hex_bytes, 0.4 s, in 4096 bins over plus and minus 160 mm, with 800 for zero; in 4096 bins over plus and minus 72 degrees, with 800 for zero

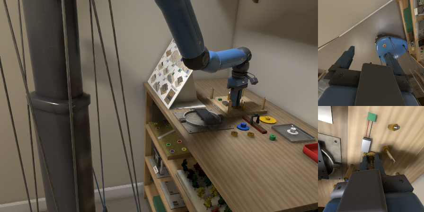R 375 467 1174, 0 100 0, 75 0 66, 21. L -478 393 1318, 0 100 0, 92 0 -40, 94. Base. Camera 1367, 1 39 92, 100 -4 0

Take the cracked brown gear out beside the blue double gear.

7FF8087DE800800800FFF800800800800800800000800800800
